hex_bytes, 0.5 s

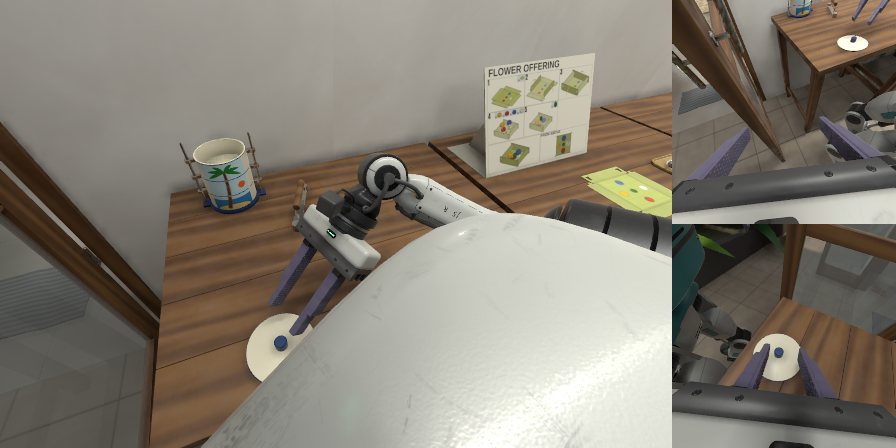R -77 413 209, -55 71 -45, -64 -1 77, 52. L -384 384 -243, -7 71 70, 100 0 9, 128. Base. Head -50 45. Camera 1298, 0 71 70, 100 0 0

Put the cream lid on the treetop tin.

7F27AF85C82E7FE7CB97F800800800800800800000800800800800800
